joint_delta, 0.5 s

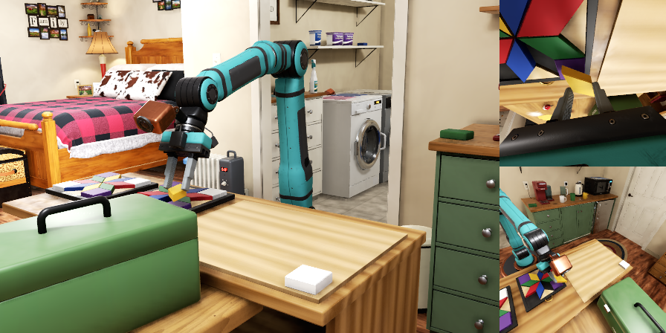R joints -21 2 100 3 48 -4, 739 270 964, 45 21 -87, -41 91 1, 37. Camera 1343 1218 1250, -64 -74 -22, -75 66 -2

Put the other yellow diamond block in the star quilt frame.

R531474548428483623490
